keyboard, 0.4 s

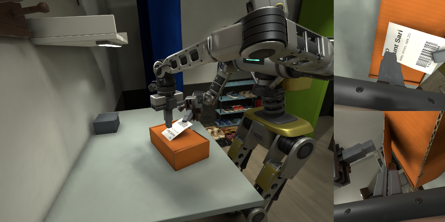R 58 295 625, -43 21 -88, 23 97 12, 0. L -11 276 565, 0 100 0, 89 0 46, 0. Base. Camera 412, -2 36 93, 100 7 0

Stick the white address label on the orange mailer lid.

R> f17 x1 L> a2 f41 w11
